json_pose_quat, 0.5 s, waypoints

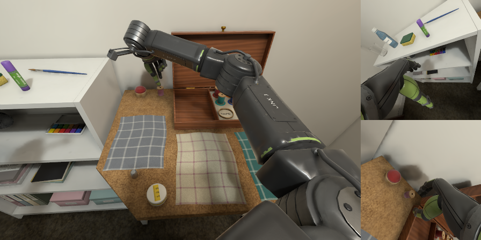R 645 -272 101, -12 -25 -96, 91 -42 0, 41, tips 15 19 124, 24 75 125, 6 75 125, -10 40 66, -21 39 59. L 499 251 185, 0 0 -100, -100 0 0, 96, tips 15 12 123, 21 -106 124, 4 -106 125, -13 -107 122, -28 -104 102. Base. Head -31 43. Camera 93 -43 425, 62 -38 -68, -52 -85 0
{"right": {"position": [0.645, -0.272, 0.101], "rotation": [0.075, 0.834, 0.534, -0.118], "gripper": 0.041, "thumb": [0.015, 0.019, 0.124], "index": [0.024, 0.075, 0.125], "middle": [0.006, 0.075, 0.125], "ring": [-0.010, 0.040, 0.066], "little": [-0.021, 0.039, 0.059]}, "left": {"position": [0.499, 0.251, 0.185], "rotation": [0.001, 0.707, -0.707, 0.000], "gripper": 0.096, "thumb": [0.015, 0.012, 0.123], "index": [0.021, -0.106, 0.124], "middle": [0.004, -0.106, 0.125], "ring": [-0.013, -0.107, 0.122], "little": [-0.028, -0.104, 0.102]}, "base": [0.000, 0.000, 0.000], "head": [-0.547, 0.752]}

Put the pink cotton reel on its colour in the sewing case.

{"right": {"position": [0.676, -0.291, 0.068], "rotation": [0.077, 0.834, 0.534, -0.114], "thumb": [0.016, 0.019, 0.124]}}
